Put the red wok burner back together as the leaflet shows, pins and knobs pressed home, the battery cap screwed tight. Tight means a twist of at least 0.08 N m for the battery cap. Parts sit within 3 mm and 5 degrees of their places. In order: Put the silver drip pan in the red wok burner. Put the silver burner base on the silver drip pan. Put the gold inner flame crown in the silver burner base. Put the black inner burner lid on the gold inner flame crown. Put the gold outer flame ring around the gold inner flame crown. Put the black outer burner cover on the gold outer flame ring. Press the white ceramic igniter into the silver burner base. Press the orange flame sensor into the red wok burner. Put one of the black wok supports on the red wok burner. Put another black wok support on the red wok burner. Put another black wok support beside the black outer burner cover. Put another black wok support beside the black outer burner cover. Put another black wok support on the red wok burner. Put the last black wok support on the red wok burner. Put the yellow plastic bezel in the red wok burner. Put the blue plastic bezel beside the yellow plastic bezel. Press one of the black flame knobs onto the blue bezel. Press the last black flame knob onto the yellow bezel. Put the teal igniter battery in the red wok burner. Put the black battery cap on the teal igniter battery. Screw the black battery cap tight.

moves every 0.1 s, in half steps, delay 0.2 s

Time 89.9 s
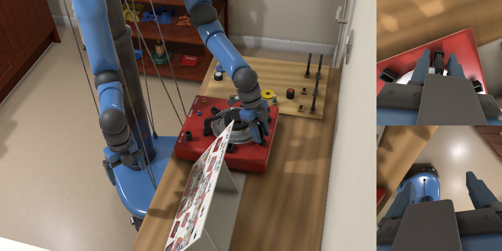C546 R425782475501600495416498445094e407747552 L537791515523594475426500432041e492721602

hold
L500500500
hold
L500484500
L500458500
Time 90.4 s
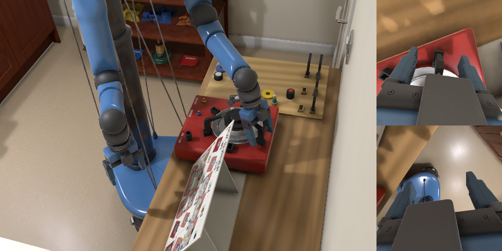C546 R425782475501600495416498445094e407747552 L537791515523594475426500432076e492721602

L505430509500498500500
L516404526499496498500
L536412554499492496500
L556446586499488496500
L568478607499486496500
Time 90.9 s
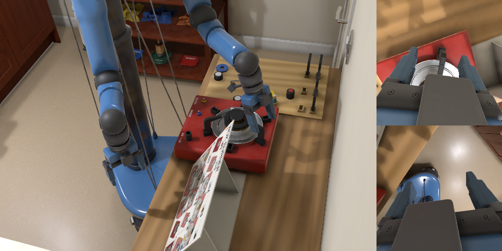C546 R425782475501600495416498445094e407747552 L539774519525594475428500431076e492725606

L575492615498484494500
L576498616497482493500
L576500616498482491500
L573500613499484493500
L572500611498484494500
